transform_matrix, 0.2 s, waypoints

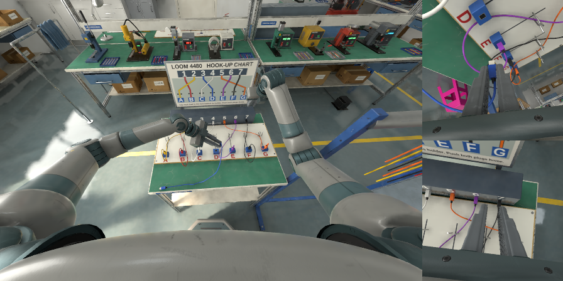R 762 -230 1061, 50 3 -87, 7 -100 0, 19. L 561 -40 952, 5 -70 -71, 94 -20 26, 13. Base. Head 0 54. Camera 129 0 1594, 58 0 -82, 0 -100 0
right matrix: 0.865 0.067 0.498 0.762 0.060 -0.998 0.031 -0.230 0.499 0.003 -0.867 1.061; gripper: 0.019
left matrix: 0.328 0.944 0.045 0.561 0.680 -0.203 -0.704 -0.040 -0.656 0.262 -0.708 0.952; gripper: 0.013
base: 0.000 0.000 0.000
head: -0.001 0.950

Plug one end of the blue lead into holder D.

right matrix: 0.862 0.066 0.503 0.762 0.059 -0.998 0.030 -0.230 0.504 0.004 -0.864 1.061
left matrix: -0.025 0.999 0.046 0.586 0.707 0.050 -0.705 -0.020 -0.706 0.015 -0.708 0.899; gripper: 0.000
head: -0.002 0.950
